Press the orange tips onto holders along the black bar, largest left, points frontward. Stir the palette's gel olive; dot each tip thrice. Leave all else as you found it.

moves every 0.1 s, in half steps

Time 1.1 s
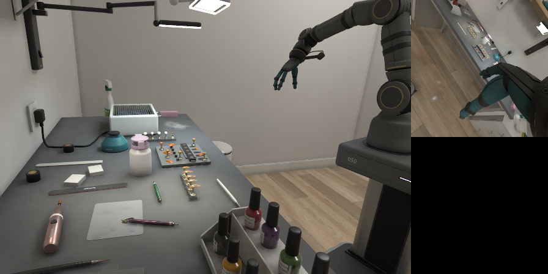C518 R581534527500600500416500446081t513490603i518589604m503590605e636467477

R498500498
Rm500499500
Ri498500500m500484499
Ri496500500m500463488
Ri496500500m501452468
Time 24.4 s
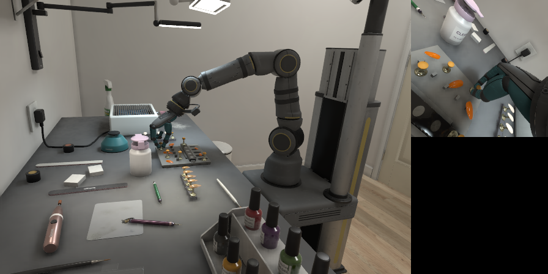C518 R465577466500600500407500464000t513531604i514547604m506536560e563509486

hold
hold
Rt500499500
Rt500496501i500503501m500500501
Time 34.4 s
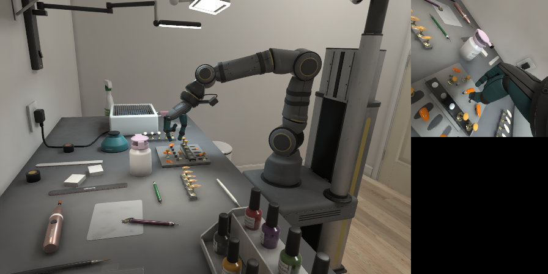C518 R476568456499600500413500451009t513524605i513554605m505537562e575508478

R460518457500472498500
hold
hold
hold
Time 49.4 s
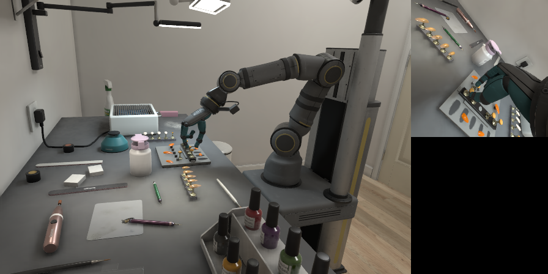C518 R491568447496600499407495464008t512525604i513554605m505537562e593512472

R443504513501514492500
R441522515501514492500
R455522510502510496500
hold
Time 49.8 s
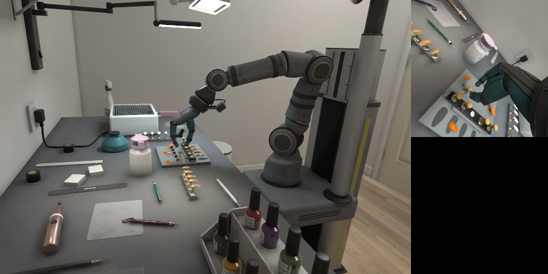C518 R484569449500600500405500470008t512525604i513554605m505537562e583510472

hold
hold
hold
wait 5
R501506494
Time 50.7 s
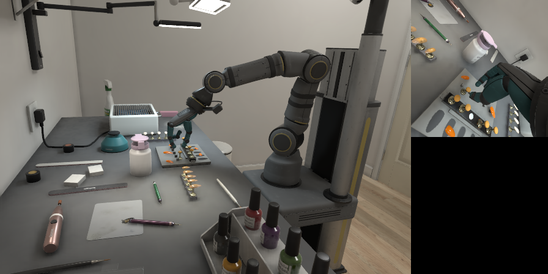C518 R481570449500600500404500472008t512525604i513554605m505537562e582510473

R503512488
R503520488
R501526494
R500528498
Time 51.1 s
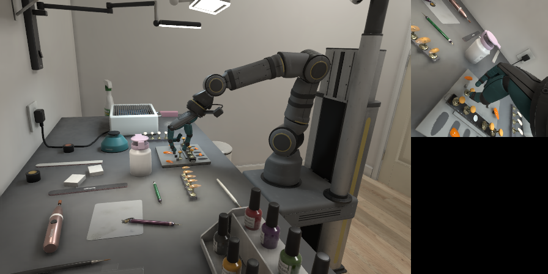C518 R482572448500600500404500472008t512525604i513554605m505537562e581510473

R500528500
R498522500
hold
R498506500
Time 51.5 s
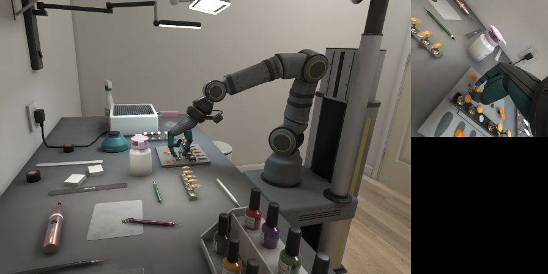C518 R482577447500600500404500472008t512525604i513554605m505537562e580509473

hold
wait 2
Rt500504500i500497500
hold
Ri500497500
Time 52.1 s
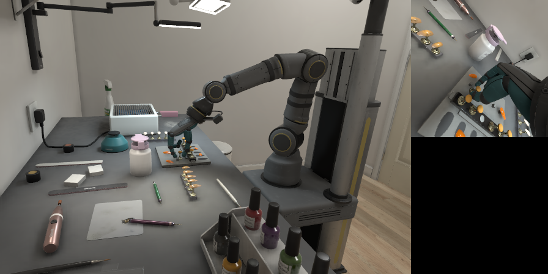C518 R482577447500600500404500472005t512527604i513552605m505537562e580509473

Rt500503500i500496500
Rt500503500
Ri500496500
Ri500498500
